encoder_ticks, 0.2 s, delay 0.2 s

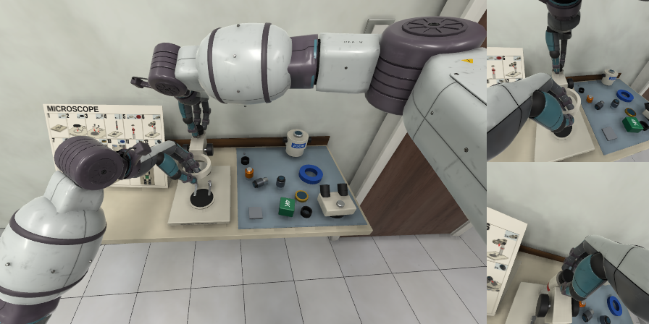R joints 126 13 -99 88 59 -86 98, 820 116 967, 0 2 -100, 95 -33 0, 25, tips 20 33 153, 35 79 155, 9 79 154. L joints 48 30 -11 129 45 -84 50, 646 120 920, 1 -57 -82, -100 -2 0, 5, tips 21 -47 153, 34 -73 154, 9 -73 154. Torso joints 394. Base. Head -3 43. Camera 233 -4 1350, 73 -4 -68, -5 -100 0
3487,2195,925,3053,2723,1074,3161,25,20,33,153,35,79,155,9,79,154,2592,2392,1927,3516,2564,1098,2614,5,21,-47,153,34,-73,154,9,-73,154,394,0,0,2048,2014,2535

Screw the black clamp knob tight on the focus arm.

3473,2117,937,2954,2767,890,3385,11,22,50,148,33,69,152,9,74,152,2591,2392,1926,3517,2564,1098,2614,0,22,-60,148,33,-66,151,8,-66,151,395,0,0,2048,2015,2535
